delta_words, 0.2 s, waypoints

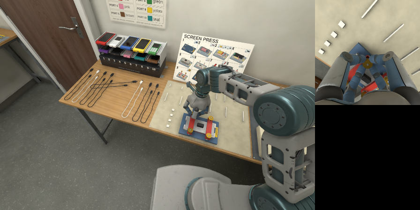R 201 634 420, 0 100 -1, 95 0 -31, 19, tips 0 -19 157, 19 0 157, 0 20 157, -19 0 158. Base. Camera 690, 0 80 60, 100 0 0

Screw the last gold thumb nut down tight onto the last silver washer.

R right 1 up 1 away 1 tipaway 1 cw 30 close 15t500513493i481500490m500480489r521500489 B500500500
